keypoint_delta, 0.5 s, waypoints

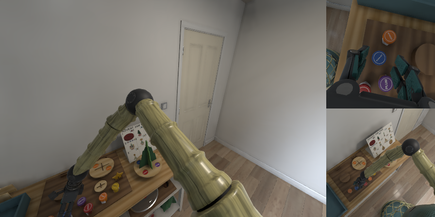R -519 714 317, -41 88 -22, -48 0 88, 62. Camera 828, 0 40 92, 100 0 0

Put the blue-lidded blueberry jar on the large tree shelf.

R485564492
